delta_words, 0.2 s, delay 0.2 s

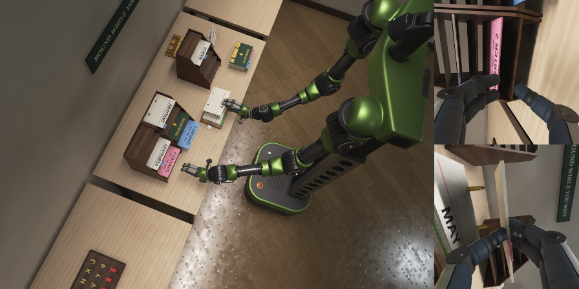R 167 1617 845, -93 -5 36, 5 -100 -2, 0, tips 0 -7 144, 12 8 146, -12 8 147. L -41 1623 461, -85 42 32, 39 91 -15, 18, tips 0 18 145, 12 -17 146, -12 -16 146. Base. Camera 1723, 7 94 35, 100 -7 0

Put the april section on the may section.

R left 3 down 4 near 20 tipaway 0t500520489i500483492m500481491 L left 1 down 1 open 1t500500500i500500500m500500500 B500500500
